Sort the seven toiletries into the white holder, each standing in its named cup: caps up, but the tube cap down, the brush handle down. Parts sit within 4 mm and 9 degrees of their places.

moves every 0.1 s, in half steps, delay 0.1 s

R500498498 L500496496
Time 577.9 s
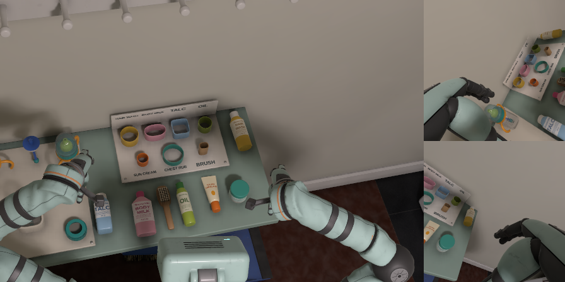C561 R575845410500600500514500599080t513490603i518589604m503590605e637829361 L465841411500600500486500401081t513510603i518411604m503410605e408844366

R501488494e498490496 L501488494
R501470490502500500500e497468484 L501470492502500500500e500476498
R499452488e496448474 L501452488e499458492
R501446492502500500500e494442475 L501446488502500500500e501450492
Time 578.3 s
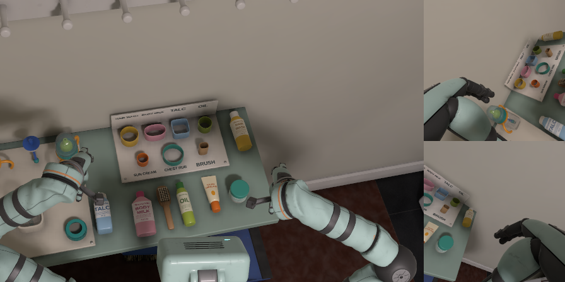C561 R575840409500600500514500599080t513490603i518589604m503590605e637825359 L465837411500600501486501401081t513510603i518411604m503410605e408842366

R502448496e494446481 L501448494e502450496
R502460504e495452487 L502458504e500454496
R501476508498500500500e499458492 L503474508498500500500e497458490
R503494508e500476496 L503492508e497476494
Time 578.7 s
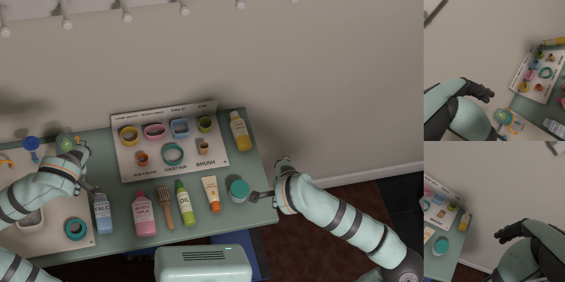C561 R575830409500600501514499599080t513490603i518589604m503590605e635813354 L465827410500600501486501401081t513510603i518411604m503410605e408831364

L502500504498500500500
hold
hold
hold
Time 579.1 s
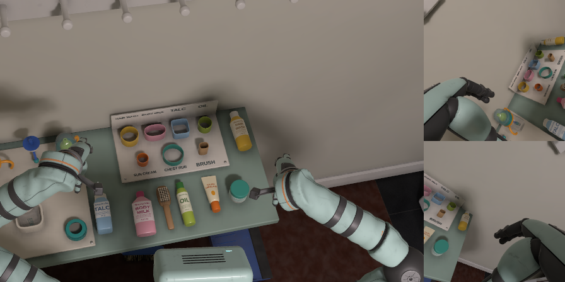C561 R575831410500600500514500599080t513490603i518589604m503590605e635810354 L465827411500600499486499401081t513510603i518411604m503410605e408828363

hold
hold
L504494502504498496500
L507494511507496493500
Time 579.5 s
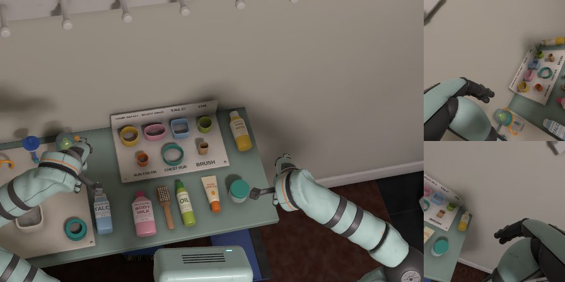C561 R575830410500600500514500599080t513490603i518589604m503590605e636810353 L465827411501600500486500401081t513510603i518411604m503410605e408828363

L510494517507494489500
L514492523512490485500
L517488532518490484500
L518486540522490480500
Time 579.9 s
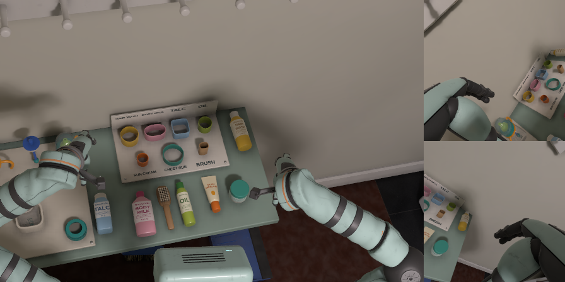C561 R575830410500600500514500599080t513490603i518589604m503590605e635810353 L468826418511599510493511401081t513510603i518411604m503410605e408829364

L520480546526492477500
L521472552533494475500e498502496
L521464556539496476500
L522456557545498476500
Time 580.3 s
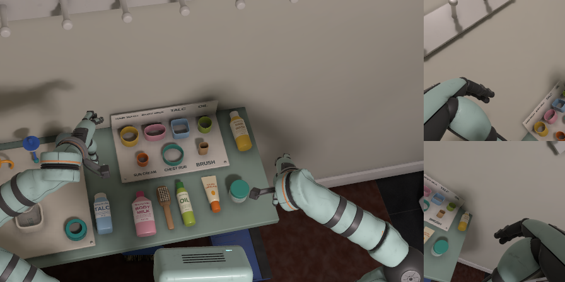C561 R575830410500600500514500599080t513490603i518589604m503590605e635810353 L472821429525592529501530405081t513510603i518411604m503410605e407830363

L523448553550504479500
L525440547558510484500
L529436535563518488500
L536436520565526494500
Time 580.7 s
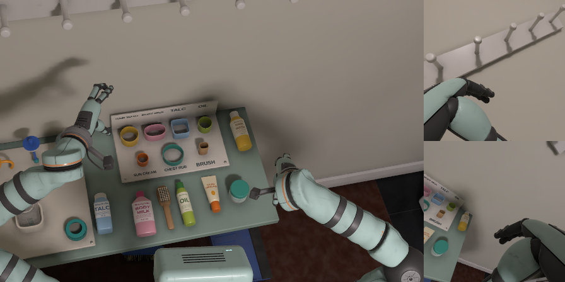C561 R575830410500600500514500599080t513490603i518589604m503590605e635810353 L479808443541566562502568427081t513510603i518411604m503410605e407832363

L544442500566532503500e495506493
L552454481567538511500e495506493
L556470465564544518500e496506496
L550486459556548524500e498506500
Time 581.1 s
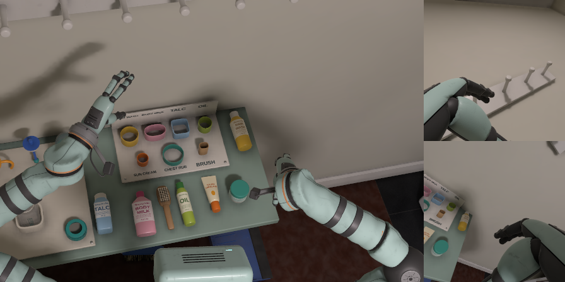C561 R575830410500600500514500599080t513490603i518589604m503590605e635810353 L490797441557536574481593469081t513510603i518411604m503410605e406833362

L538500462548550527500
L521512468537550530500
L507530475527546535500
L496554480516544542500
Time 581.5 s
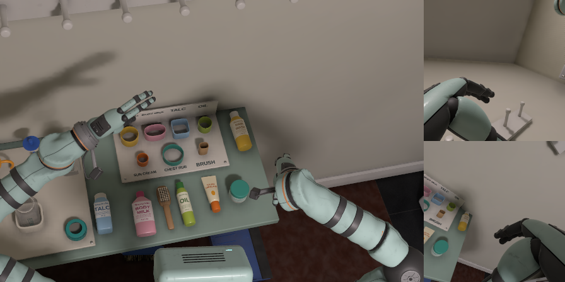C561 R575830410500600500514500599080t513490603i518589604m503590605e635810353 L496799434573530562458591504081t513510603i518411604m503410605e405833362

L484574482505540549500
L469590487497534554500
L453600489486530557500
L439602488478524558500
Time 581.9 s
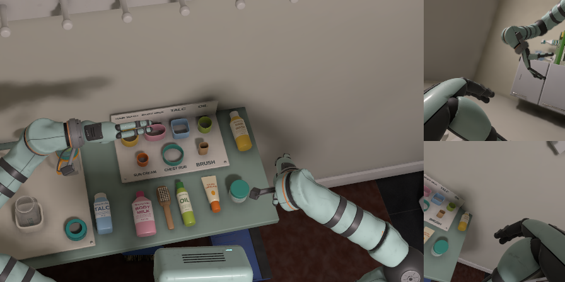C561 R575830410500600500514500599080t513490603i518589604m503590605e635810353 L491818430572556542432570522081t513510603i518411604m503410605e406833362

L427598487470518557500
L419588486464512555500
L417576482461506552500
L418562480459500548500e505494509
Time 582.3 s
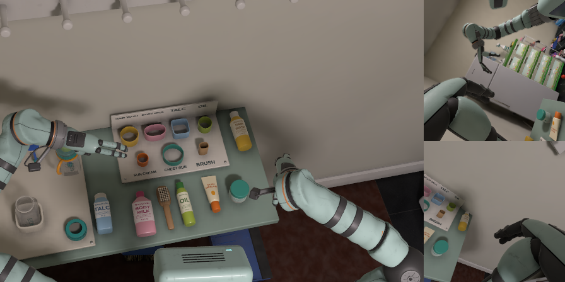C561 R575830410500600500514500599080t513490603i518589604m503590605e635810353 L473841427546587517412543519081t513510603i518411604m503410605e406834363

L422550478459496544500e505492507
L428536475460494538500e505494507
L438526476463490532500
L448516479467490527500
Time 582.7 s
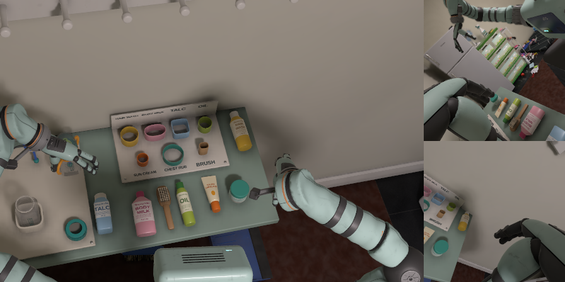C561 R575830410500600500514500599080t513490603i518589604m503590605e635810353 L454852421515598486401516505081t513510603i518411604m503410605e406833363

L458510480470490523500
L468506483476490518500
L477502486482492514500
L485498488487494509500
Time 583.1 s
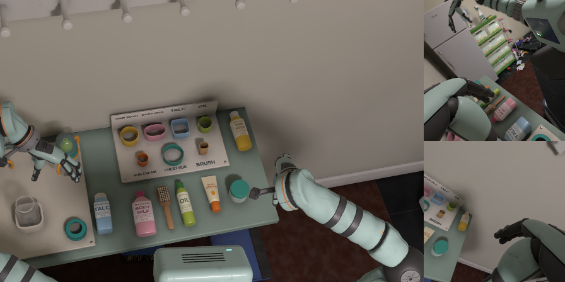C561 R575830410500600500514500599080t513490603i518589604m503590605e635810353 L446855417504595470400503496081t513510603i518411604m503410605e406833364

hold
L500498496498500502500
hold
hold
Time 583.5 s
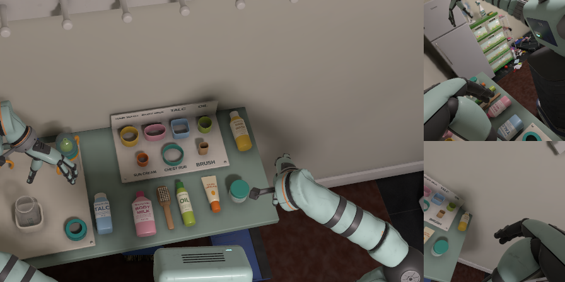C561 R575830410500600500514500599080t513490603i518589604m503590605e635810353 L444855416502594465400500494081t513510603i518411604m503410605e406833364

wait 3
L502492496
hold
L502496496
hold
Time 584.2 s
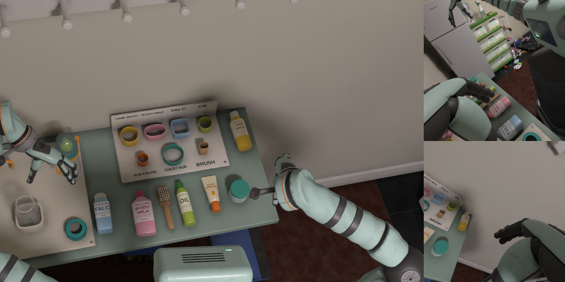C561 R575830410500600500514500599080t513490603i518589604m503590605e635810353 L444854416502594466400500494081t513510603i518411604m503410605e406833364

hold
hold
B502494502
B506484505
B510473508
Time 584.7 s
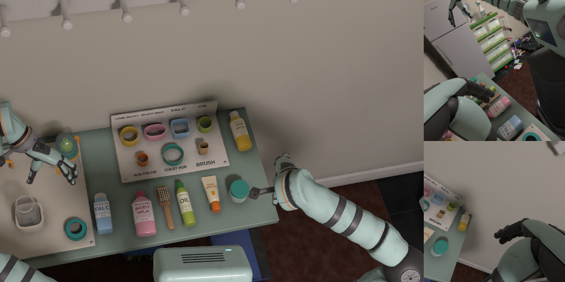C561 R575830410501600500514500599080t513490603i518589604m503590605e636810354 L444855416503594466400501494081t513510603i518411604m503410605e407833364

B513464510
B517455513
B520448515
B522443517
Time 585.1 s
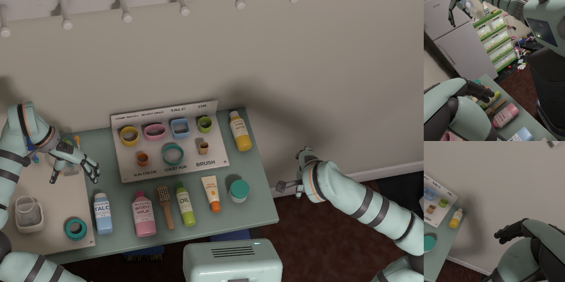C561 R591830416500600500511500599080t513490603i518589604m503590605e651810360 L460854417503594466400500491081t513510603i518411604m503410605e421833364

B522441518
B523440518
B522441517
B521444516
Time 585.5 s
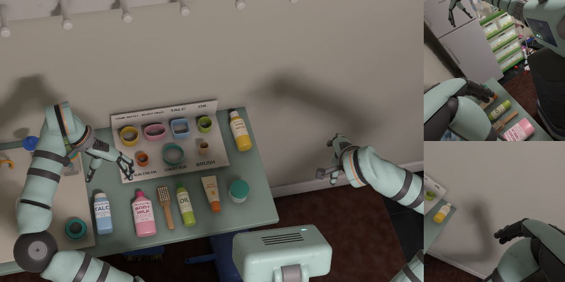C561 R614830427500600500504500600080t513490603i518589604m503590605e680810377 L483854420505594466401500484081t513510603i518411604m503410605e450833365

B519450514
B516458512
B512467510
R491496496500500500500 B508477507
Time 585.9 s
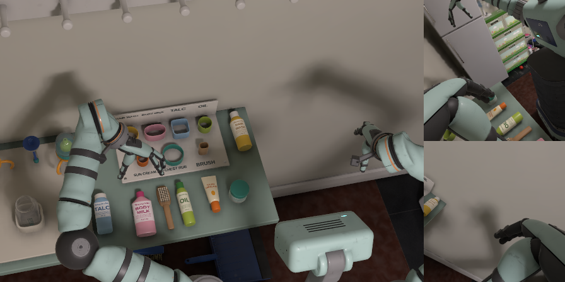C561 R629831435500600500501500600080t513490603i518589604m503590605e693810385 L498854423506594466402500481081t513510603i518411604m503410605e465833366

L493498494 B505487504
hold
R495496497
hold
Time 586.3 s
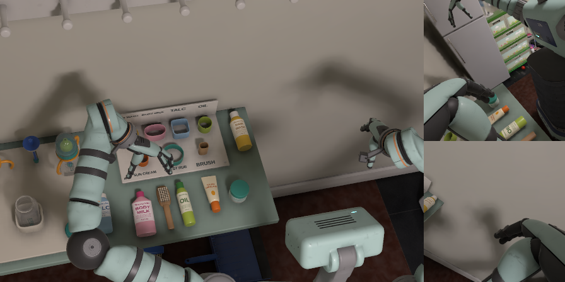C561 R632830436500600500500500600080t513490603i518589604m503590605e699810389 L501854424507594466402500480081t513510603i518411604m503410605e471833366

hold
R506498500
hold
hold
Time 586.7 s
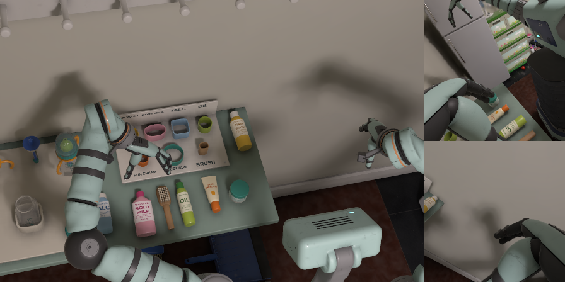C561 R631830436500600500500500600080t513490603i518589604m503590605e699810389 L501854424507594466402500480081t513510603i518411604m503410605e471833367

hold
hold
L501518496t500495501i500505501m500506500
L500542498t500489501i500511501m500511500
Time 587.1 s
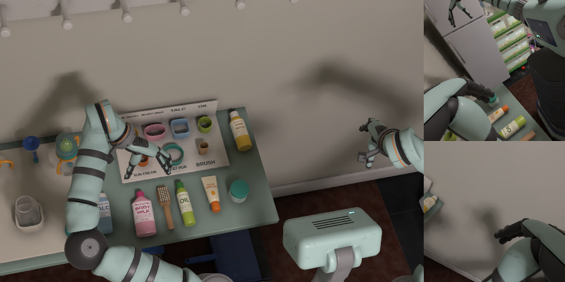C561 R631830436500600500500500600080t513490603i518589604m503590605e699810389 L501856424507594466402500480081t513510604i518412605m503411605e470833366

L499560498t500489503i500507502m500505500
L499574496t500498500i500501500
L499584496t500498500i500502500m500503500
L499590498t500487500i500509500m500506500
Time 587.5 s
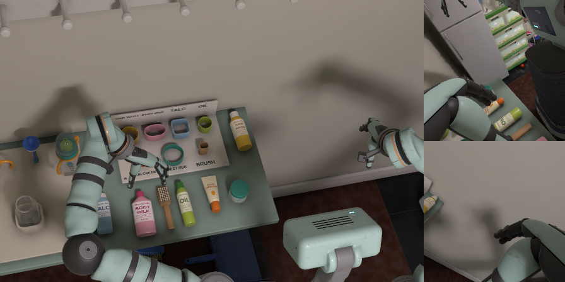C561 R631830436500600500500500600080t513490603i518589604m503590605e699810389 L500870423507594466402500480072t513503605i518418606m503417605e469835364

L499594498t501471499i499518501m500511500
L497594497t500503498i500500499m500501500
L497586495t500505499i500499499m500501500
L499578496t499515499i501491499m500496500
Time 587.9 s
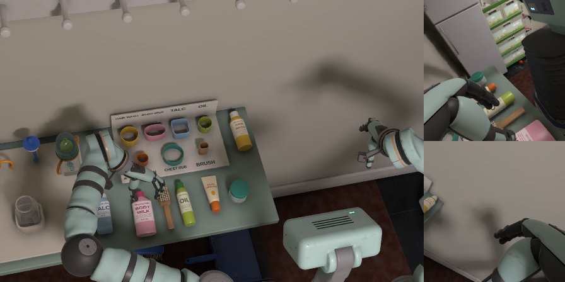C561 R631830436500600500500500600080t513490603i518589604m503590605e699810389 L499892423507594466402500480049t513488606i517429606m504424605e469838364

L499564498
L499548498
L500524498
hold
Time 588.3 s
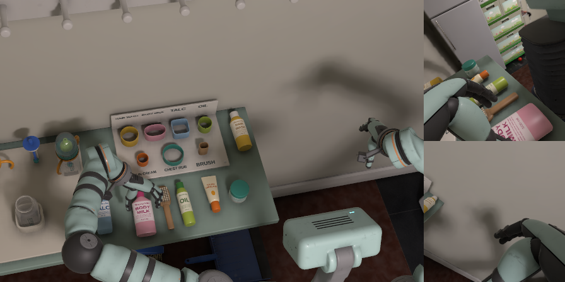C561 R631830436500600500500500600080t513490603i518589604m503590605e699810389 L499905423507594466402500480064t512499605i518422606m503422605e468841367

L503496497
hold
L502498499
L503510497
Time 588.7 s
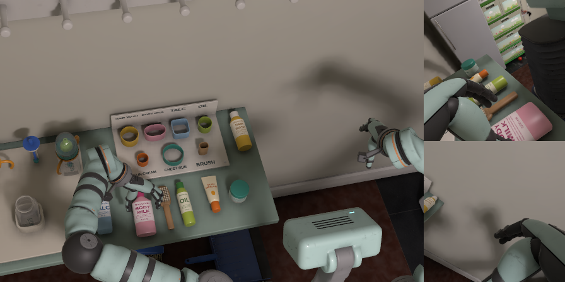C561 R631830436500600500500500600080t513490603i518589604m503590605e699810389 L499905423507594466402500480065t512499605i518422606m503422605e468841367

L504524493
L502534490
L502538490e503504513
L504534493
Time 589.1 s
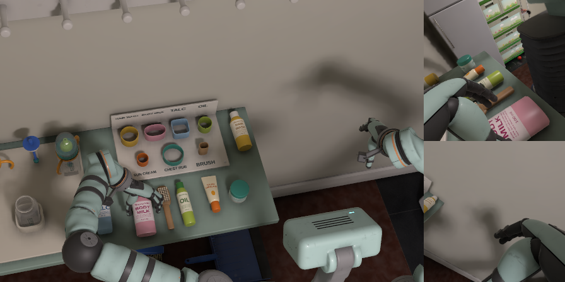C561 R631830436500600500500500600080t513490603i518589604m503590605e699810389 L499912422507594466402500480065t512499605i518422606m503422605e468842368

L503524495
L501514494
L503504497
hold
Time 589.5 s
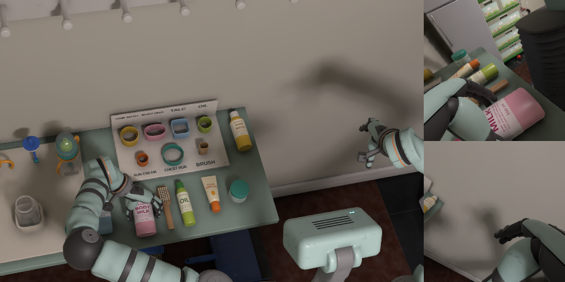C561 R631830436500600500500500600080t513490603i518589604m503590605e699810389 L499917421507594466402500480065t512499605i518422606m503422605e469843369

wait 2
Lt500497500i500504500m500505500
hold
Lt500497500m500505500
Lt500497500i500504500m500505500
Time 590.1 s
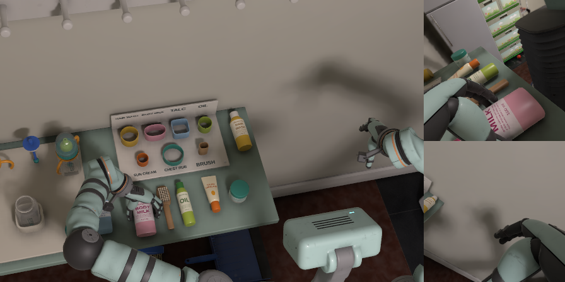C561 R631830436500600500500500600080t513490603i518589604m503590605e699810389 L499917421507594466402500480060t512497605i518425606m504425605e469843369

Lt500497500m500505500
Lt500497500i500504500m500505500
Lt500497500i500504500m500505500
Lt500500499i500504500m500500499
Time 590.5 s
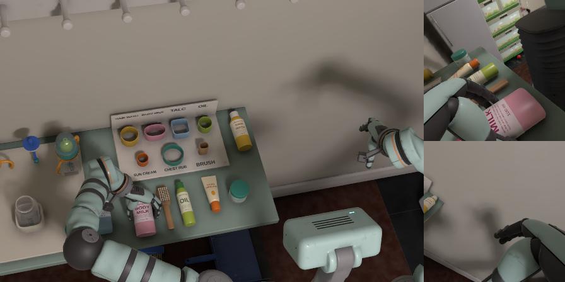C561 R631830436500600500500500600080t513490603i518589604m503590605e699810389 L499917421507594466402500480053t513495605i518429606m504430605e469843369

Lt500501500i500504500m500499500
Lt500497500i500501500m500502500
Lt501487500i499506500m500505500
Lt501478498i499511499m500508499
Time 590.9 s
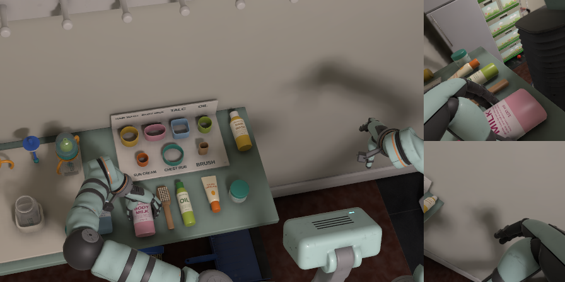C561 R631830436500600500500500600080t513490603i518589604m503590605e699810389 L499917421507594466402500480052t512495604i518431606m504431605e469843369

L501492496506500501500t501477497i499513498m500508498
L501480496514500503500t501477497i500515497m500510498
L504470501521500505500
L504466509531500508500
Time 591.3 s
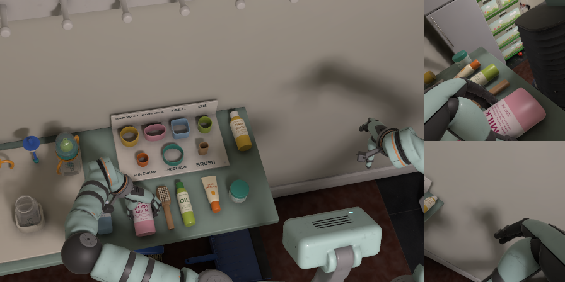C561 R631830436500600500500500600080t513490603i518589604m503590605e699810389 L499915421505596473402500480048t512493605i518432605m503432605e468842367

L503466519535500507500t501477497
L505466528535498507500
L507468539535498507500
L505470545537500507500
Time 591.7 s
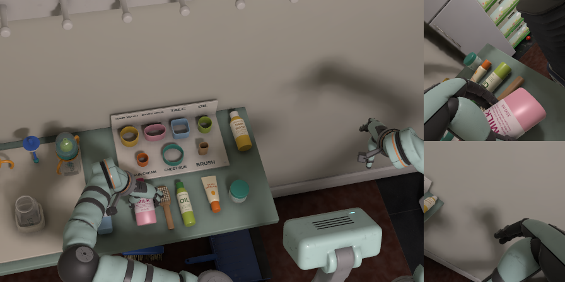C561 R631830436500600500500500600080t513490603i518589604m503590605e699810389 L500909427500600499402499479048t512493605i518433605m503432605e467840359

L508472549537500507500
L507472553537498509500
L508474558537498509500
L509476562537500507500
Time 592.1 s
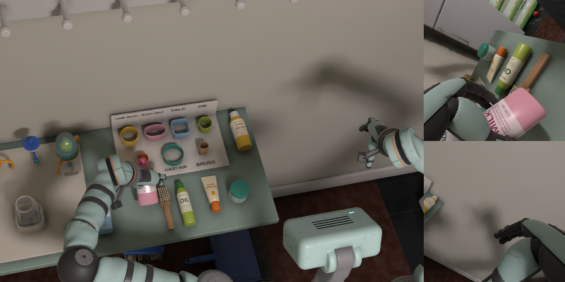C561 R631830436500600500500500600080t513490603i518589604m503590605e699810389 L501904440493596526402499478048t512493605i518433605m503432605e467839358

L508476566537500507500
L508478566537500509500
L511482565537500509500
L511484565537500507500
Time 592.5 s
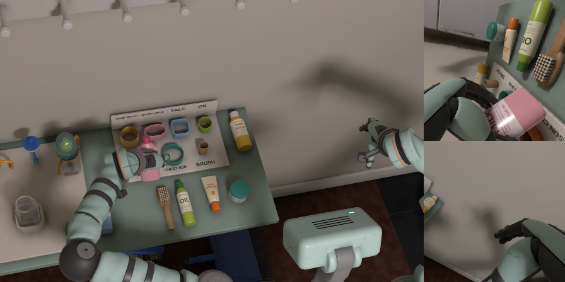C561 R631830436500600500500500600080t513490603i518589604m503590605e699810389 L502899456488585551402499478048t513493605i518433605m503432605e468839362

L509486564537498507500
L507488562537498509500
L508490558537500509500
L509492556537500507500
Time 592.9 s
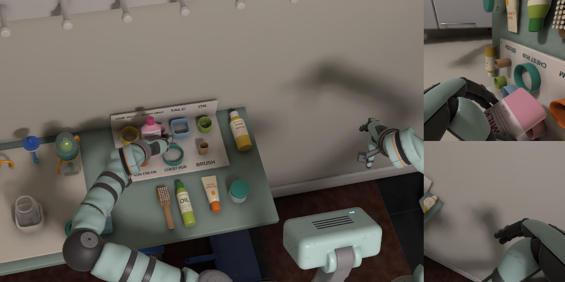C561 R631830436500600500500500600080t513490603i518589604m503590605e699810389 L503896471483567572402499478048t513493605i518433605m503432605e469841368

L508496549537500507500
L508500543537500509500
L506502534533498508500
L504502526528498505500
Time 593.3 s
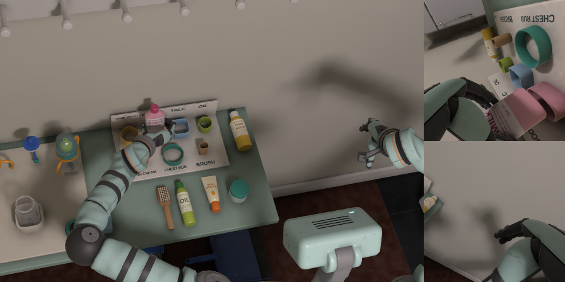C561 R631830436500600500500500600080t513490603i518589604m503590605e699810389 L505896482480545587402500478048t513493605i518433605m503432605e469849374

L502502515520498503500
hold
L500496500
hold
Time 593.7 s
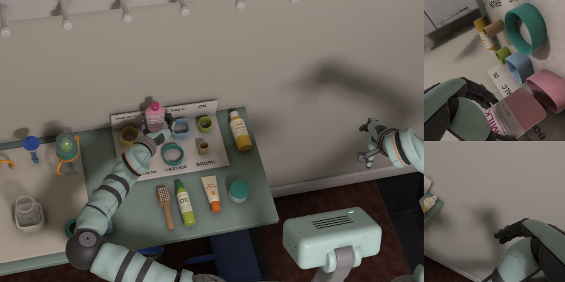C561 R631830436500600500500500600080t513490603i518589604m503590605e699810389 L505896486478534591403501477048t513493605i518433605m503432605e468859374

hold
L505506497501502502500
L505516495503504505500
L503522497
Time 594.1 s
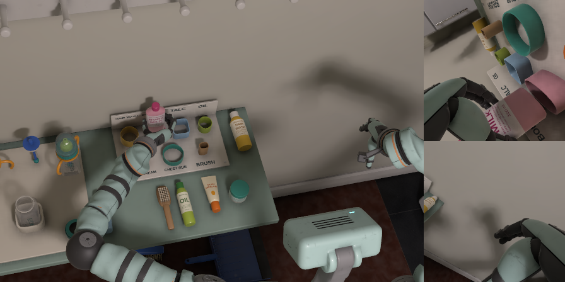C561 R631830436500600500500500600080t513490603i518589604m503590605e699810389 L505898486479533592403499478048t513493605i518433605m503432605e468860375

L502524499501500502500
L503524497
L501522496
L501520496
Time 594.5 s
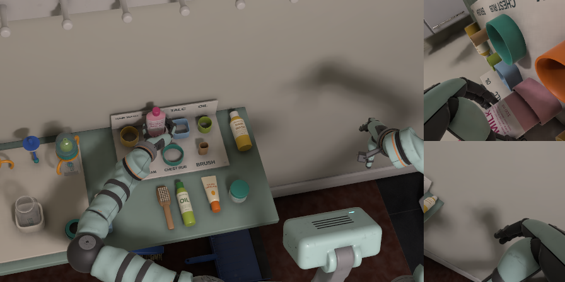C561 R631830436500600500500500600080t513490603i518589604m503590605e699810389 L505904486479532592402498478048t513493605i518433605m503432605e468865375

L500514498
L502506499
L503500497
hold
